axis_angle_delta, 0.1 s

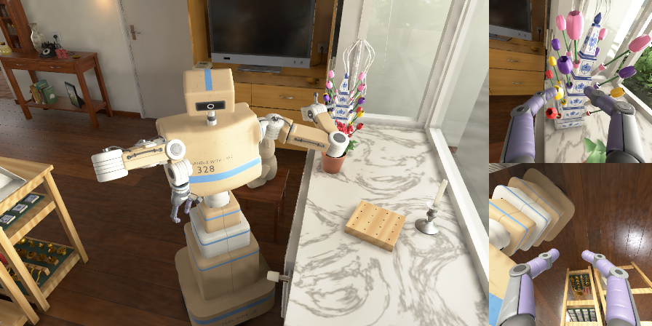R 245 -207 236, -15 -5 -99, 62 -78 -5, 36, tips 0 -27 146, 0 26 147. L -183 712 340, -56 80 -20, 76 60 26, 42, tips 0 30 146, 0 -29 147. Base. Camera 1205 -324 1110, -77 30 -56, 38 92 -2

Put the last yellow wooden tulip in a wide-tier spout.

right position: 0.0 0.0 0.0; gripper: 3.6; thumb: 0.0 -0.1 0.0; index: 0.0 0.0 0.0
left position: 4.0 0.5 3.3; rotation: -0.20 0.97 0.16 2.7; gripper: 4.2; thumb: 0.0 0.0 0.0; index: 0.0 -0.1 0.0
base: 0.0 0.0 0.0
